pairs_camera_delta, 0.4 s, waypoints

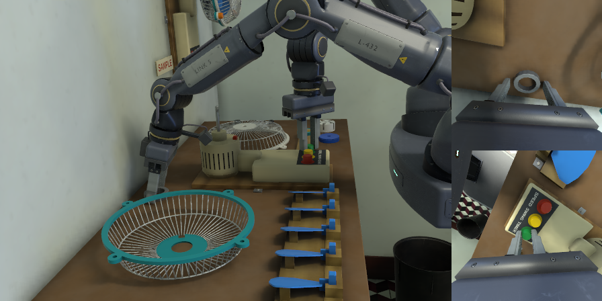R 194 -14 1062, 7 95 31, -91 19 -36, 19. L -156 87 1016, -20 92 34, -11 32 -94, 70. Base. Camera 407, -8 -95 -31

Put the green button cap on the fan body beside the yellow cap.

R: position x=+0 y=+0 z=+0 rotation rx=+0.2 ry=+0.5 rz=+0.3 grip=-5 | L: position x=+0 y=+0 z=+0 rotation rx=-0.3 ry=+0.4 rz=-0.2 grip=-23 | base forward=+0 left=+1 turn_left=+0.0
